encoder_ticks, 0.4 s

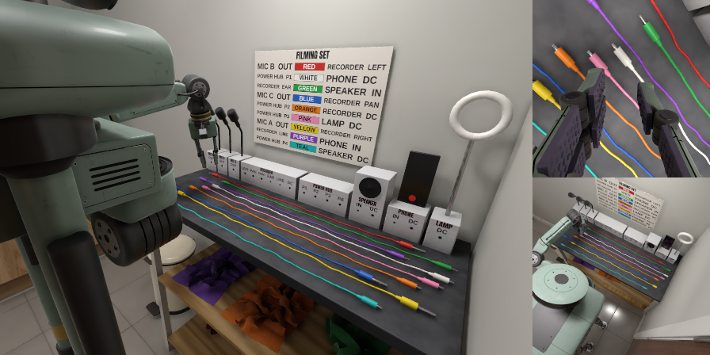R joints -96 106 69 110 -106 -94 -70, 607 275 969, 20 5 -98, 77 -63 12, 29. Torso joints 584. Base. Camera 59 -414 1252, 73 58 -37, 63 -78 3
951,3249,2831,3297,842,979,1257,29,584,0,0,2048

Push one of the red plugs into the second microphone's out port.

985,3260,2885,3232,859,1004,1109,21,585,0,0,2048
